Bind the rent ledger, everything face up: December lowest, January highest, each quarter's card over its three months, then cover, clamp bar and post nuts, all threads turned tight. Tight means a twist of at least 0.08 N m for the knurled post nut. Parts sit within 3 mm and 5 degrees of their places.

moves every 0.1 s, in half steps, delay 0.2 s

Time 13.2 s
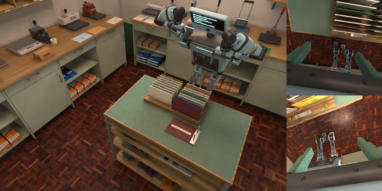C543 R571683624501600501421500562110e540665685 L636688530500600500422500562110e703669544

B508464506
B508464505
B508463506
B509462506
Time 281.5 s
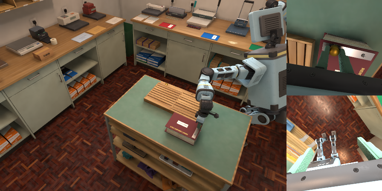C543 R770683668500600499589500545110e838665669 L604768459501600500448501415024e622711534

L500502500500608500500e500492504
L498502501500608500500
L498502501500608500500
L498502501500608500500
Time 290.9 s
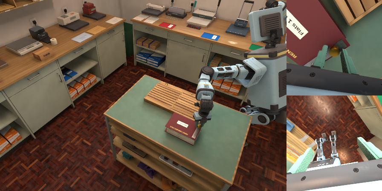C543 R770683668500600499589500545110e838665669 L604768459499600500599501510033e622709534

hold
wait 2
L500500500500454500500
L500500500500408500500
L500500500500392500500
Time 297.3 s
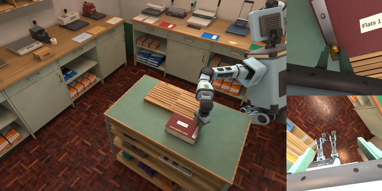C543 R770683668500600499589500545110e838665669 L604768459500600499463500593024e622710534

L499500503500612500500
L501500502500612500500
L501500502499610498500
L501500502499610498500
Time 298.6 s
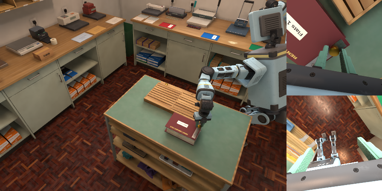C543 R770683668500600499589500545110e838665669 L604768459499600500600501510030e622709534

L498500501500390500500
L500500500500390500500
L500500500500390500500
L500500500498390501500
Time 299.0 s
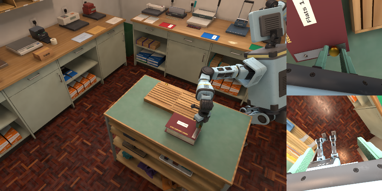C543 R770683668500600499589500545110e838665669 L604768459500600500580500560030e622710534

L500500500499390503500
L500500500501388502500e500492500
L500500500501388502500
L499500498500390500500
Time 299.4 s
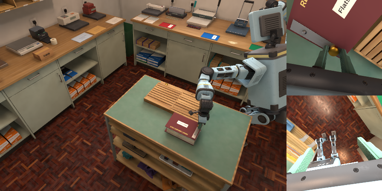C543 R770683668500600499589500545110e838665669 L604768459499600499510501599030e622710535

L499500498500390500500
L500500500500390500500
L502500499501390502500
L502500499501390502500
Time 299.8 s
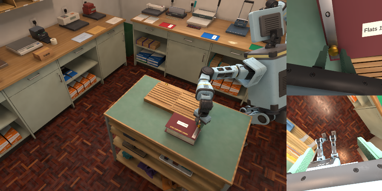C543 R770683668500600499589500545110e838665669 L604768459500600499433501574030e622710534

L502500499500388500500
L500500500500388500500
L500500500500390500500
L500500500498390501500
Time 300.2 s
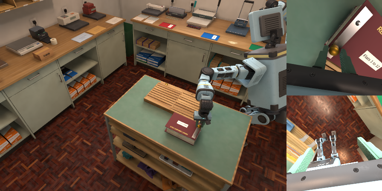C543 R770683668500600499589500545110e838665669 L604768459500600500400500500030e622711534

L500500500498390501500
L500500500501390502500e501492502
L500502500501390502500
L500500500500388500500
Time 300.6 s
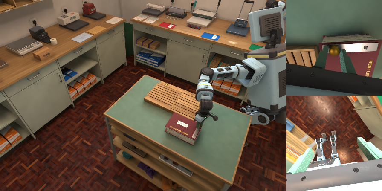C543 R770683668500600499589500545110e838665669 L604768459501600500433500426030e622711534

L500500500498388501500
L500500500498390501500
L501500502501390502500
L500500500501390502500
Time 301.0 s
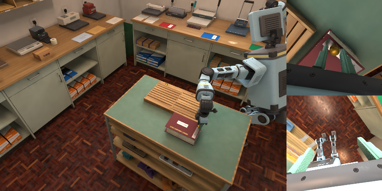C543 R770683668500600499589500545110e838665669 L604768459500600500510500400030e622711534

L500500500500390500500
L500500500500398500500
L498500501500436500500
L500500500500476500500
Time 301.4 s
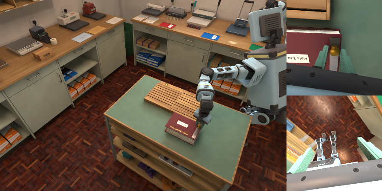C543 R770683668500600499589500545110e838665669 L604768459500600500580501440030e622711534

hold
L500500500500500500492
hold
L500500500500502500492
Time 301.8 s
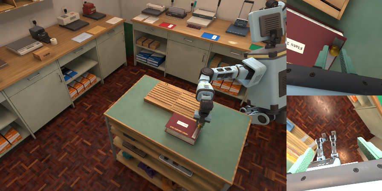C543 R770683668500600499589500545110e838665669 L604768459500600500594501466030e622711534

hold
hold
L498500501500500500492
hold
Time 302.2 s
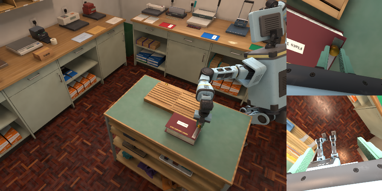C543 R770683668500600499589500545110e838665669 L604768459500600500594500465024e622711534

hold
L498500501500546500500
L498500501500592500500
L498500501500610500500e500494500
L498500501500612500500
L498500501500612500500
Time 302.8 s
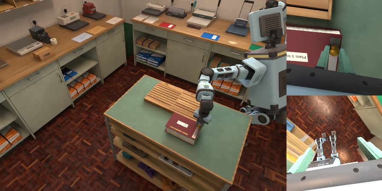C543 R770683668500600499589500545110e838665669 L604768459500600500570500429024e622712534

L498500501500612500500
L498500501499612498500
L498500501499612498500
L498500501500612500500
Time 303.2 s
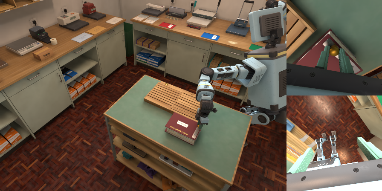C543 R770683668500600499589500545110e838665669 L604768459500600500495500400024e622711534

L498500501500612500500e499494503
L498500501502612499500
L498500501502612499500
L498500501500612500500
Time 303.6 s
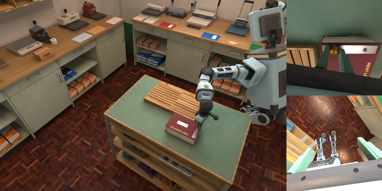C543 R770683668500600499589500545110e838665669 L604768459501600499423500437024e622711534

L499500503500612500500
L499500503501612497500
L499500503501612497500
L499500503499612498500
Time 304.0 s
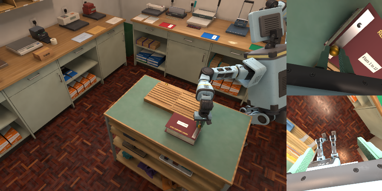C543 R770683668500600499589500545110e838665669 L604768459500600499401500515024e622711534

L499500503499610498500e500492504
L499500503501610497500
L499500503501612497500
L499500503500612500500
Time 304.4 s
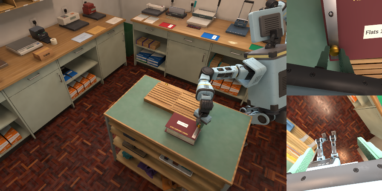C543 R770683668500600499589500545110e838665669 L604768459500600499444501583024e622710534

L499500503500612500500
L499500503500612500500
L499500503500612500500
L499500503499610498500
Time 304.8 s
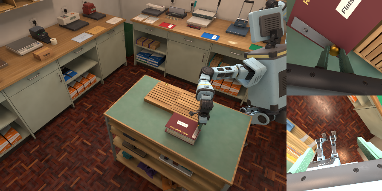C543 R770683668500600499589500545110e838665669 L604768459499600499525501597024e622710534

L499500503499610498500
L501500502500612500500
L501500502502604499510e499490498
L501500502502566499506
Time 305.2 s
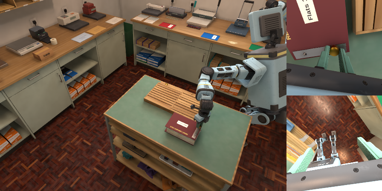C543 R770683668500600499589500545110e838665669 L604768459499600499588501547024e622710534

L500500500
hold
hold
hold
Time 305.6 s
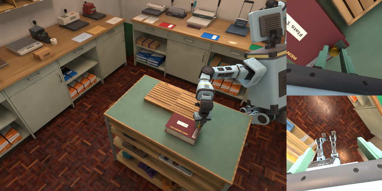C543 R770683668500600499589500545110e838665669 L604768460499600500600501510030e622709534

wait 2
L500500500500456500500
L500500500500410500500
L500500500500394500500
L498500501500392500500
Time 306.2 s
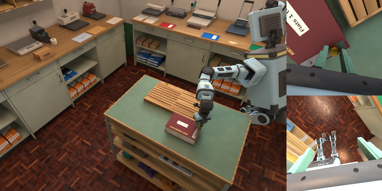C543 R770683668500600499589500545110e838665669 L604768459499600500595501532030e622709534

L498500501500392500500
L500500500500392500500
L500500500500392500500
L500500500500394500500
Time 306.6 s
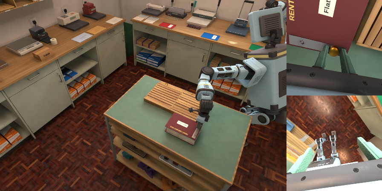C543 R770683668500600499589500545110e838665669 L604768459499600500551500586030e622710534

L499500498498394501500
L499500498498392501500
L500500500501392502500e500492500
L500500500501392502500
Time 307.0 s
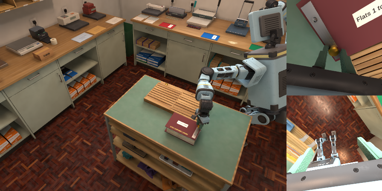C543 R770683668500600499589500545110e838665669 L604768459500600499464501593030e622711534

L502500499500392500500
L502500499500392500500
L500500500501392502500
L500500500501392502500
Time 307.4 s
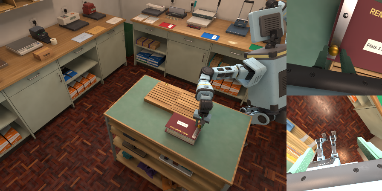C543 R770683668500600499589500545110e838665669 L604768459501600499407501537030e622710534

L502500499500392500500
L502500499500392500500
L500500500498394501500
L500500500498394501500
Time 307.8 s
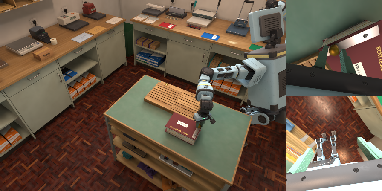C543 R770683668500600499589500545110e838665669 L604768459501600500409501458030e622711534

L500500500501392502500
L500500500501392502500
L500500500500392500500e501494502
L501500502500400500500
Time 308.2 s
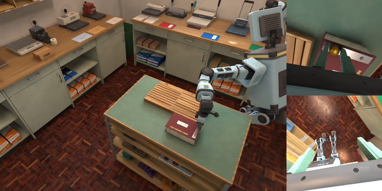C543 R770683668500600499589500545110e838665669 L604768459500600500468500405030e622711534

L500500500500438500500
L500500500500478500500
hold
L500500500500500500492
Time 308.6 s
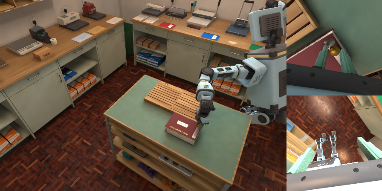C543 R770683668500600499589500545110e838665669 L604768459500600501525501403030e622711534

hold
L498500501500500500492
hold
L498500501500500500492
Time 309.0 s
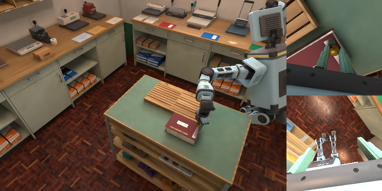C543 R770683668500600499589500545110e838665669 L604768459500600501525501403024e622711534

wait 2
L498500501500544500500
L498500501500588500500
L498500501500604500500
L498500501500606500500
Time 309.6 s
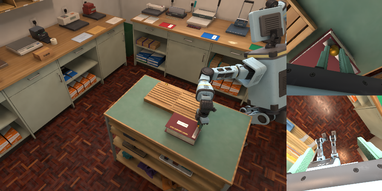C543 R770683668500600499589500545110e838665669 L604768459500600500504500400024e622711534

L498500501500608500500
L498500501500606500500
L498500501500606500500
L498500501500606500500e499492498
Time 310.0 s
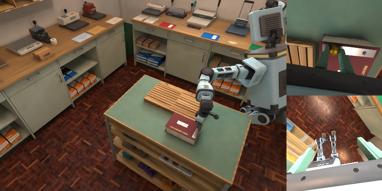C543 R770683668500600499589500545110e838665669 L604768459500600500431500428024e622711534

L498500501500604500500
L498500501499604498500
L498500501499606498500
L498500501501606497500
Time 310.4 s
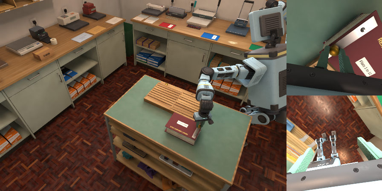C543 R770683668500600499589500545110e838664669 L604768459500600499400500498024e622710534

L498500501501606497500
L499500503499604498500
L499500503500604500500
L499500503499606498500
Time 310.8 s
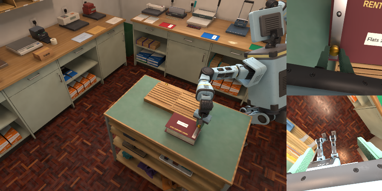C543 R770683668500600499589500545110e838665669 L604768459500600500428500570024e622710534

L499500503499606498500e499492503
L499500503500604500500
L499500503502604499500
L499500503501606497500
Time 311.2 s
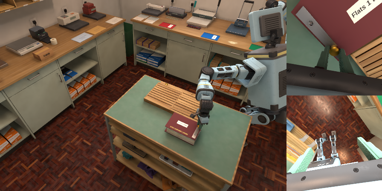C543 R770683668500600499589500545110e838665669 L604768459500600499499501600024e622710534

L499500503500606500500
L499500503500606500500
L499500503502606499500
L501500502500598500500
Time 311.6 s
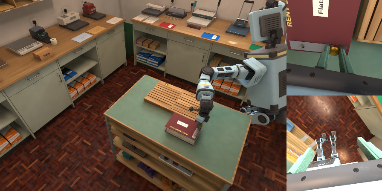C543 R770683668500600499589500545110e838665669 L604768459499600499570501571024e622710534

L502500499500562500500
L500500500500524500500
hold
hold
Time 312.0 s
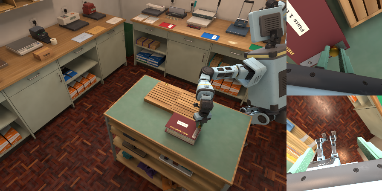C543 R770683668500600499589500545110e838665669 L604768460499600500597501523024e622710534

L499500498500502500510
L499500498500502500508
hold
hold
L501496502
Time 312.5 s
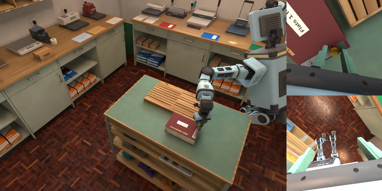C543 R770683668500600499589500545110e838665669 L604768459499600500598501521034e622710534

L501476502500498500500
L497456510500496500500
L488462537500488500500
L477478564500476500500e494488562
